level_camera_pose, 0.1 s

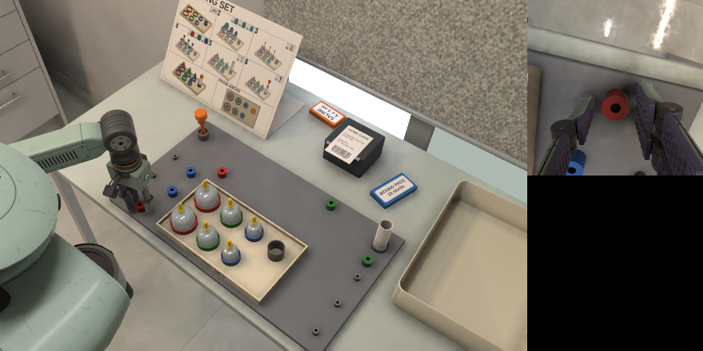R -298 1005 744, 0 100 0, -90 0 43, 39. Base. Camera 1044, 0 77 64, 100 0 0
R425751436500600500410500543039 B500500500

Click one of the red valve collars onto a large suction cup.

R425752436500600500410500543013
